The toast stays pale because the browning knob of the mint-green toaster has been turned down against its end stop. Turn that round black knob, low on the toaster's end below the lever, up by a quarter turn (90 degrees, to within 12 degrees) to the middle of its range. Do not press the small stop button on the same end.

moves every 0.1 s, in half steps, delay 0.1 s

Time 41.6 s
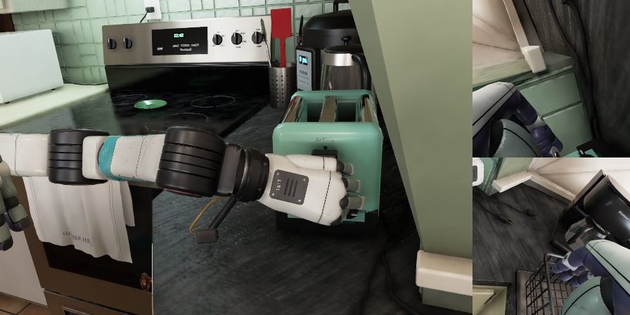C522 R443535318500600500592500461093t515490622i521603619m504605623r487605619l472601598e368535285 L528568371561544566426500568000t522455580i518450619m506464587r491469578l481468571e425559414

L444480469
L457484478
L469488488
L482494493
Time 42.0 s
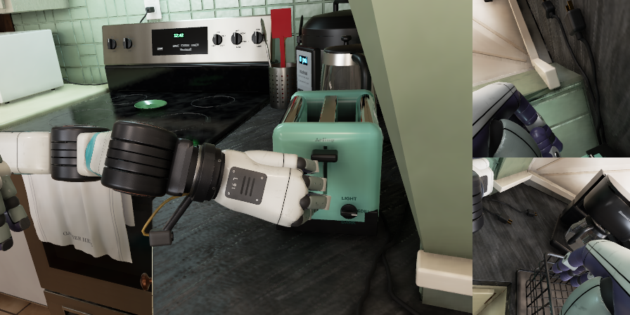C522 R443535318500600500592500462093t515490622i521603619m504605623r487605619l472601598e368535285 L516563364561544566427500568000t522455580i518450619m506464587r491469578l481468571e426558416

hold
L498498498
hold
hold
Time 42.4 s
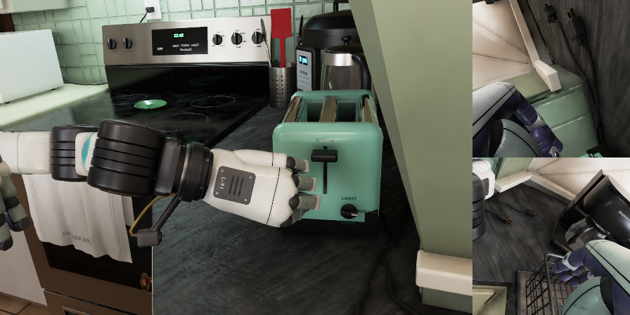C522 R444535318500600500592500461093t515490622i521603619m504605623r487605619l472601598e368535285 L514562363561544566426500568000t522455580i518450619m506464587r491469578l481468571e426558416

Lt499500502i500497501
Lt498503515i499485504m500495510r500499505l500500501
Lt496521535i500468504m498478527r498491524l498495514
Lt495542539i501459501m498448535r496460542l494476531
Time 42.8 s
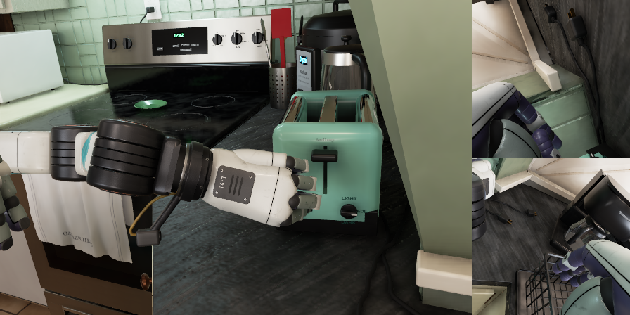C522 R443535318500600500592500461093t515490622i521603619m504605623r487605619l472601598e368535285 L514562363561544566426500568000t521456589i517441622m506462593r491469582l481468572e426558415

Lt495551526i504464497m498441525r497433535l492447530
Li504479497m500461510r498437516l494443515
Lt499519500i503488497m501478500r499463499l496455498
Lm500490499r500486496l500480495
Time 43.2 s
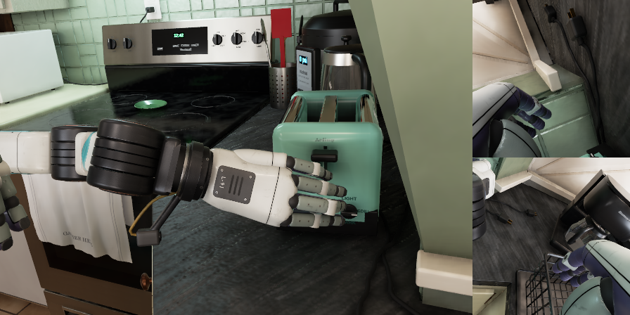C522 R443535318500600500592500461093t515490622i521603619m504605623r487605619l472601598e368535285 L514562363561544566426500568090t515507623i521401620m504404624r487402622l472413604e426558415

Lm500493499l501493497
Ll501496498
hold
hold
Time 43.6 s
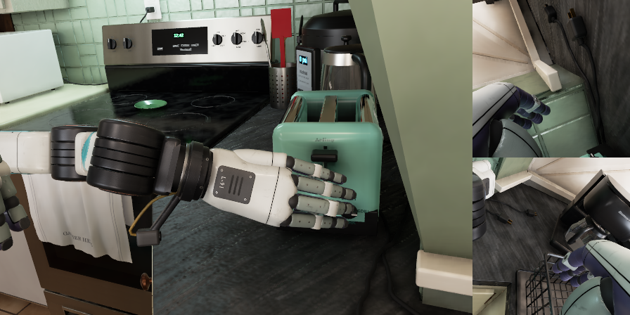C522 R443535318500600500592500461093t515490622i521603619m504605623r487605619l472601598e368535285 L514562363561544566426500568093t515510622i521396619m504395623r487395619l472400599e426558415

hold
hold
hold
hold
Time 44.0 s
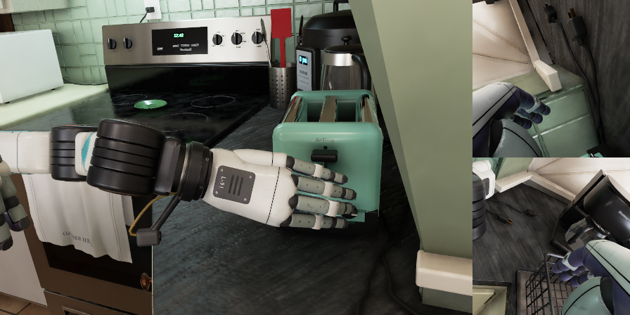C522 R443535318500600500592500461093t515490622i521603619m504605623r487605619l472601598e368535285 L514562363561544566426500568093t515510622i521396619m504395623r487395619l472399598e426558415

hold
hold
hold
hold
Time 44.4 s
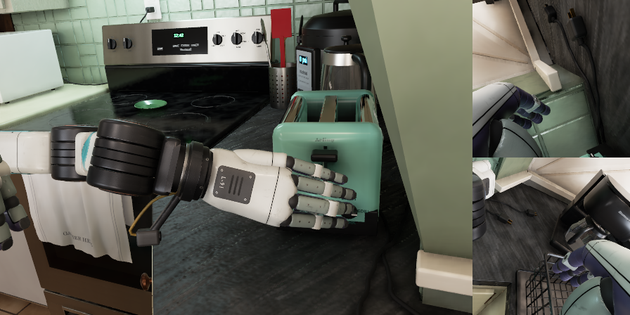C522 R443535318500600500592500461093t515490622i521603619m504605623r487605619l472601598e368535285 L514562363561544566426500568093t515510622i521396619m504395623r487395619l472399598e426558415

done
